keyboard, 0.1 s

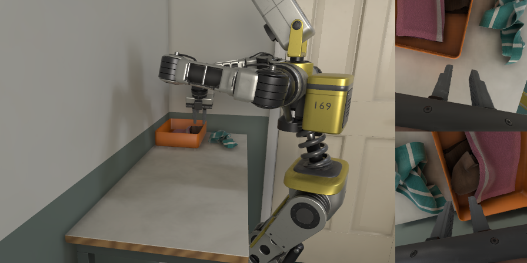R 25 289 1465, -6 100 6, -99 -7 16, 26. L 13 289 1244, 2 96 29, 99 3 -15, 28. Base. Camera 1227, 0 26 96, 100 -2 0

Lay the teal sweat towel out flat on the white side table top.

R> d9 r1 s8 q3 z3 L> d13 f3 s6 i2 l1
